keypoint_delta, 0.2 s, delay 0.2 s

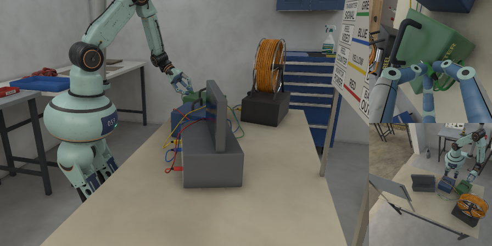R 24 368 1498, 64 61 -47, -48 79 38, 12, tips 0 -14 145, 14 4 146, -13 2 145. Base. Camera 493, 0 34 94, 100 0 0

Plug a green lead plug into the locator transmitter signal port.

R502506497495512507506492498t500508498i498501500m501505501 B500500500
